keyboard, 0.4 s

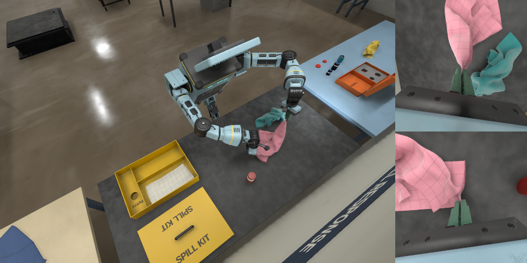R 321 1130 515, 20 98 -7, -28 -1 -96, 2. L 559 1009 720, 10 98 -17, -50 20 84, 3. Base. Camera 1973, -5 85 53, 100 6 0

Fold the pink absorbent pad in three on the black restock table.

R> a44 r82 s29 k10 q13 j2 L> a17 r46 s27 k5 l3
